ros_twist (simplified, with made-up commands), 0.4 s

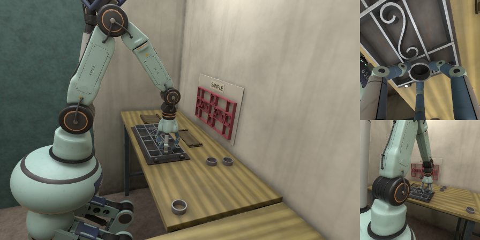R 330 36 45, 0 -1 -100, 74 -67 1, 42, tips 0 -28 146, 25 15 145, -26 15 146. Base. Camera 209 -833 507, 18 92 -34, 98 -17 8

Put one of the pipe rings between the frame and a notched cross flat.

twist: {linear: {x: 0.000, y: 0.000, z: -0.009}, angular: {x: 0.00, y: 0.00, z: 0.00}}
gripper: {position: 0.027}
thumb: {thumb_x: 0.000, thumb_y: 0.000, thumb_z: 0.000}
index: {index_x: 0.000, index_y: 0.000, index_z: 0.000}
middle: {middle_x: 0.000, middle_y: 0.000, middle_z: 0.000}
cmd_vel: {linear: {x: 0.000, y: 0.000}, angular: {z: 0.000}}
